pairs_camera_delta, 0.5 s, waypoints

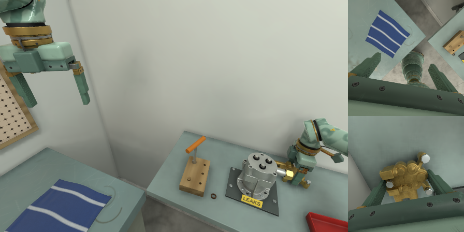R 475 224 651, 0 84 54, -40 49 -77, 90. L -269 -38 379, 0 84 54, 99 -6 9, 110. Base. Camera 1411, 0 -84 -54

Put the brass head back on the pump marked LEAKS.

R: position x=-84 y=-129 z=-110 rotation rx=+0.3 ry=+0.0 rz=+0.2 grip=-10 | L: position x=-1 y=+0 z=-1 rotation rx=+0.1 ry=+0.0 rz=+0.0 | base forward=+0 left=+0 turn_left=+0.0
